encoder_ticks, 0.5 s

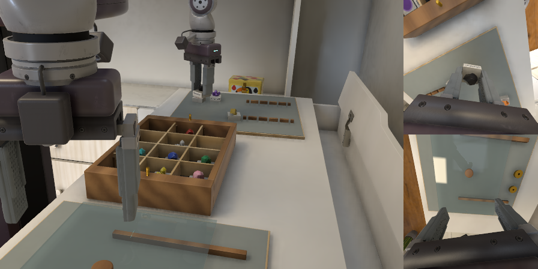R joints 46 47 15 97 0 21 28, 342 -480 171, 0 0 -100, 96 27 0, 94. L joints 7 13 78 84 -6 4 55, 312 220 106, 1 1 -100, -83 56 0, 35. Torso joints 818. Base. Camera 519 -747 361, -19 91 -37, 98 22 2
2573,2580,2216,3153,2052,2288,2365,94,2127,2200,2937,3004,1979,2094,2673,35,818,0,0,2048

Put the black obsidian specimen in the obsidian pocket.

2573,2591,2204,3158,2053,2284,2365,94,1777,2177,2965,3038,2023,2060,2537,0,821,0,0,2048
